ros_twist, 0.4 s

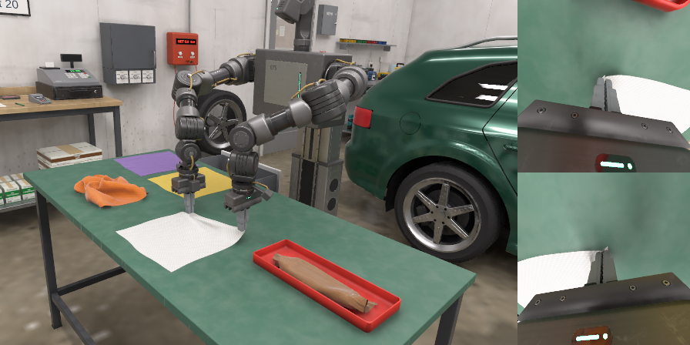R 557 -17 814, 0 5 -100, -100 0 0, 2. L 542 246 847, -7 -5 -100, 100 1 -7, 2. Base. Camera 1292 1080 1389, -66 -68 -31, -73 68 5

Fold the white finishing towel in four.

right_twist: {linear: {x: -0.029, y: -0.010, z: 0.062}, angular: {x: 0.00, y: 0.13, z: 0.00}}
right_gripper: {position: 0.000}
left_twist: {linear: {x: -0.014, y: -0.001, z: 0.015}, angular: {x: 0.00, y: 0.04, z: -0.01}}
left_gripper: {position: 0.000}
cmd_vel: {linear: {x: 0.000, y: 0.000}, angular: {z: 0.000}}
